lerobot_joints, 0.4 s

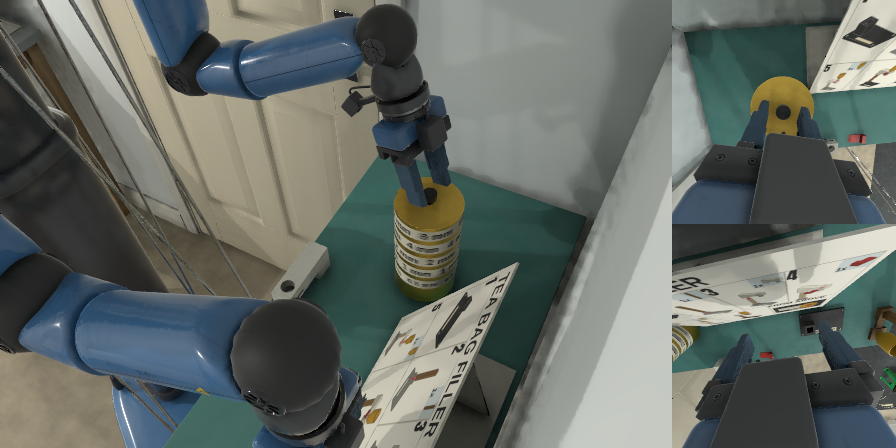R joints -8 17 98 0 -115 8, 523 -155 252, 0 0 -100, 0 -100 0, 94. L joints 7 -5 119 8 -95 -21, 463 235 231, 33 -9 -94, -26 -96 0, 42. Torso joints 845. Base. Camera 664 -269 826, -37 51 -78, 86 50 -9
{"right_j1.pos": -7.8, "right_j2.pos": 17.4, "right_j3.pos": 97.8, "right_j4.pos": 0.0, "right_j5.pos": -115.1, "right_j6.pos": 7.8, "right_grip.pos": 100, "left_j1.pos": 7.3, "left_j2.pos": -4.9, "left_j3.pos": 119.0, "left_j4.pos": 7.6, "left_j5.pos": -95.3, "left_j6.pos": -20.6, "left_grip.pos": 45, "t1.pos": 845.0, "forward.pos": 0.0, "left.pos": 0.0, "turn_left.pos": 0.0}

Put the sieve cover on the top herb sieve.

{"right_j1.pos": -7.8, "right_j2.pos": 17.3, "right_j3.pos": 98.0, "right_j4.pos": 0.0, "right_j5.pos": -115.2, "right_j6.pos": 7.8, "right_grip.pos": 100, "left_j1.pos": 8.4, "left_j2.pos": -12.2, "left_j3.pos": 134.4, "left_j4.pos": 8.1, "left_j5.pos": -103.4, "left_j6.pos": -20.4, "left_grip.pos": 45, "t1.pos": 845.0, "forward.pos": 0.1, "left.pos": 0.0, "turn_left.pos": 0.0}
